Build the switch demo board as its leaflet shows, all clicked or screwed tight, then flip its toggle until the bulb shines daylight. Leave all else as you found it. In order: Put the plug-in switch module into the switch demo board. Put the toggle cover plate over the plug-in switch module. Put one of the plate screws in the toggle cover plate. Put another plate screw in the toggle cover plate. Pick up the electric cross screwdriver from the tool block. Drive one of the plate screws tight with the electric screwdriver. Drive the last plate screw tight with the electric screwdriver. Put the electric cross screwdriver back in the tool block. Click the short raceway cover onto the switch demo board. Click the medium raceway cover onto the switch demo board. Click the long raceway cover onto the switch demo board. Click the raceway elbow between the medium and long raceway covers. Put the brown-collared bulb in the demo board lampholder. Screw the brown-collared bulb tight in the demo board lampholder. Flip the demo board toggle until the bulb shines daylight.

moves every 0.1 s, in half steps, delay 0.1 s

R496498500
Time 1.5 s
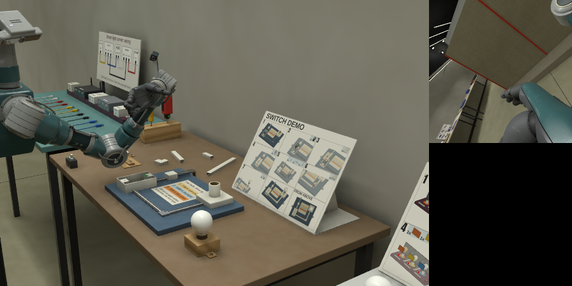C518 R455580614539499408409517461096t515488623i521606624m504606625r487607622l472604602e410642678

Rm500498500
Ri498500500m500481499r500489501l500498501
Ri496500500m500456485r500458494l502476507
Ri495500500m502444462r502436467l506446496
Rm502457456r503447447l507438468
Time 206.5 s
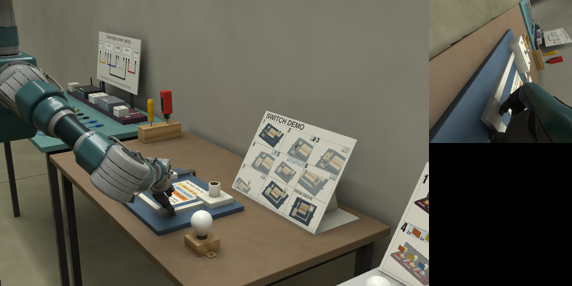C518 R467667608541588525450499586015t515526624i515565626m507545563r490543556l478542551e452595500

Rt500494500i500508499m500500505r500498506l501498505
Rm500500506r500499504l501499503
Rm500499505r500497505l501498506
Rm500499505r500498504
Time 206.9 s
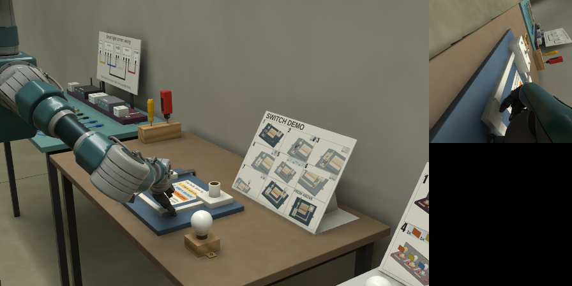C518 R467667608541588525450499586026t515519624i515574625m507545569r490541561l478540555e452595500

Rm500499504l500499504
hold
Rr500501501
Rr500501501
Rr500501501
Rr500501501
hold
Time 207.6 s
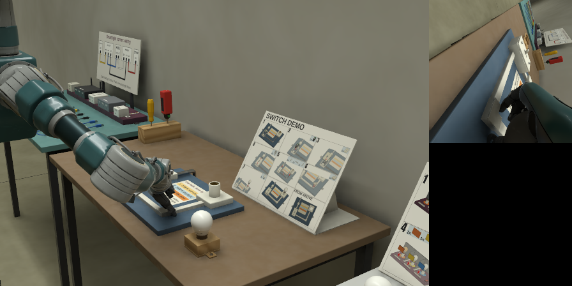C518 R467667608541588525450499586025t515519624i515575625m507543574r490540565l478539559e452595500

R498496502t500503500i500498500r500500501
R498488502t500504500
R500478502t501510498i501491499m500500498r500500499l501500499
R498474496t500501500i500500501m499500500r499500500l501500500
R497478490t500507499i501493499m500500499r500500499
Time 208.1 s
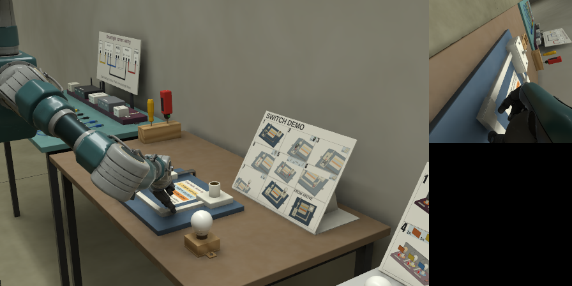C518 R467663607541588525450499586016t516526624i515569625m506543573r490540565l479539559e452593499

R494486474t500496501i500502501m500500501r500500501l500500501
R490496463i500501500m500500501
R488506465
R491512477t500498500
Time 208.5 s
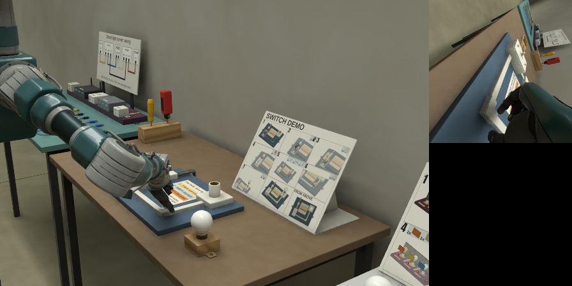C518 R466661601541588525450499587019t515523624i515571626m506543574r490540566l479539559e451589495

R495516490
R500518498
R500520502
R502524500
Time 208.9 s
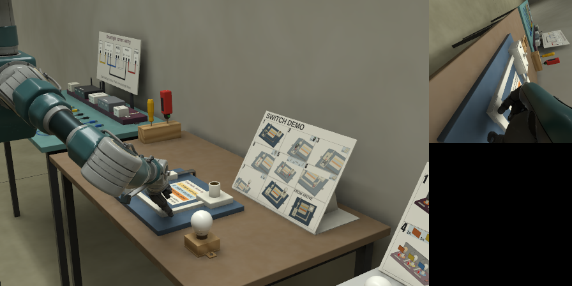C518 R465663600541587526450498586020t515522624i515570625m506543574r490540566l479539560e449588493

R504524498
R506522498i500503501
Ri501504502
hold
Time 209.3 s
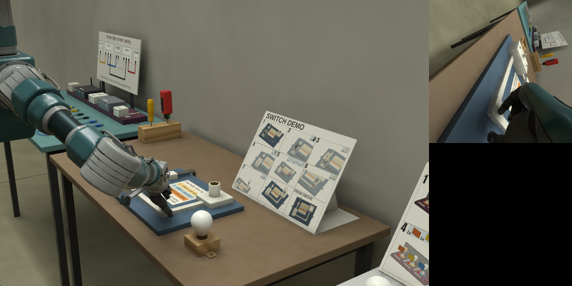C518 R465664600541587527449497586019t515522624i515569625m506543574r490540566l479539560e450589494

R506520498i501505502
R504514498
R504504498i501506502
R502484498
R498466500
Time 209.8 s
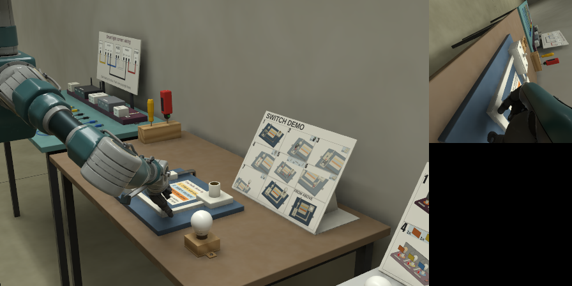C518 R466662599541588525450498586022t515522624i515574627m506543574r490540566l479539560e449587493

R496460502i500499499
R494468500i500497499
R496480500i499497499
hold
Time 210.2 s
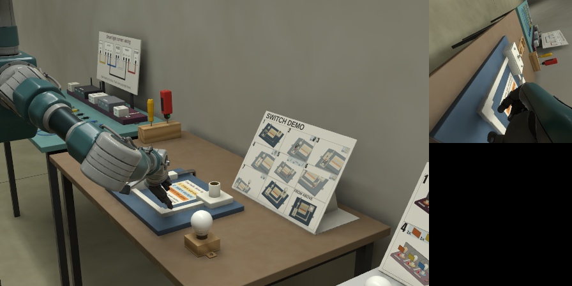C518 R465656599541588525450499587021t515522624i516573626m506543574r490540566l479539560e449585492

hold
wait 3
Rt499497501i501505501m500500504
Rt499486502i500516502m499504521
Rt500476501i506526500m498525543
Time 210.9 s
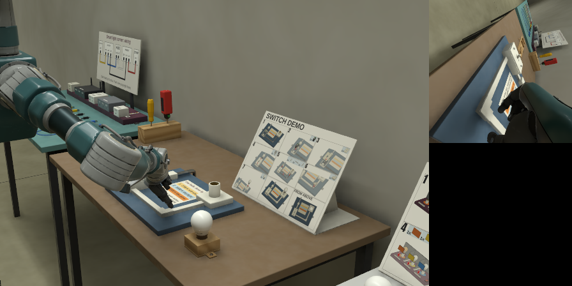C518 R466656599541588525450499587024t515520625i515575626m506543576r490540566l479539560e449584492

Rt501474499i507526498m499549546
Rt501480497i506517497m499557529
Rt500487497i504509498m502541509
Ri502504499m502521500
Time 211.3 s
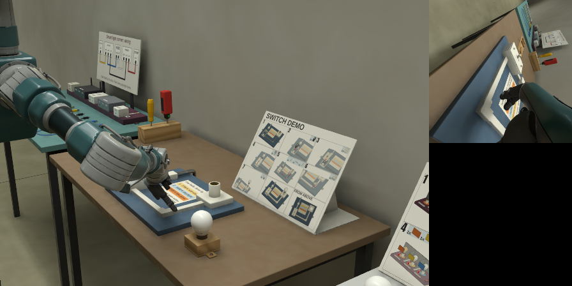C518 R466656599541588525450499587091t516493624i522603625m504594626r490540566l479539560e449585492

hold
hold
hold
R503488490500498498500t500510501i500495501m500494500
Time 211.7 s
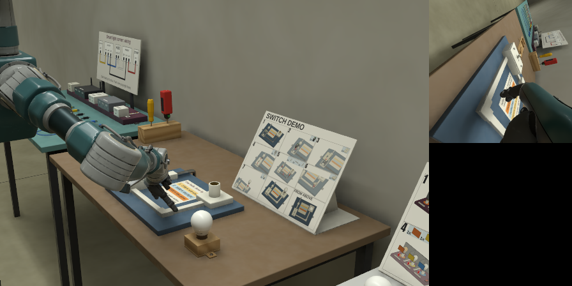C518 R466656599541588525450499587096t515488623i523606624m506606625r490540566l479539560e449585492

R509476479500494498500i500489501m500488500
R520458459502490498500i500488501m500488500
R529444442502488496500t500505500m500495500
R538436428502484496500i500499499m500497500
